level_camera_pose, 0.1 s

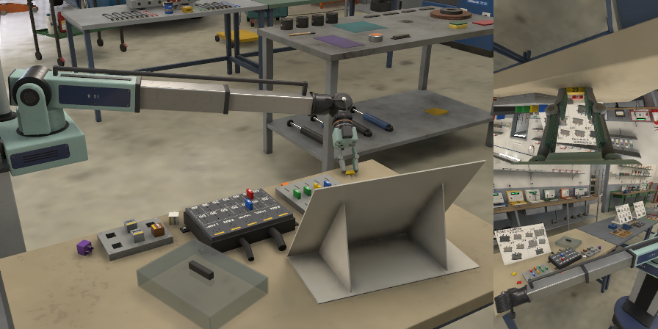R 316 793 1667, 6 67 -74, 100 0 8, 28. Base. Camera 812, -1 42 91, 100 2 0
R579698667506567426600500508028 B500500500

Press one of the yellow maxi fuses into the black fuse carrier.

R578696666506568427600499508001
